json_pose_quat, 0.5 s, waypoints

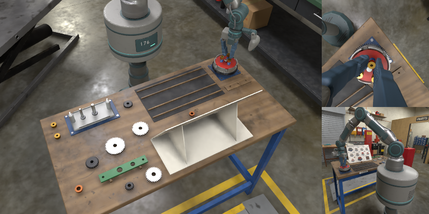R 550 289 84, 1 1 -100, 89 46 1, 18. Base. Camera 1384 -624 1084, -55 32 -77, 52 86 -1
{"arm": {"position": [0.550, 0.289, 0.084], "rotation": [0.002, 0.518, 0.856, 0.006], "gripper": 0.018}, "base": [0.000, 0.000, 0.000]}

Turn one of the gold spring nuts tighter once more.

{"arm": {"position": [0.549, 0.285, 0.084], "rotation": [-0.001, 0.680, 0.733, 0.003], "gripper": 0.000}}
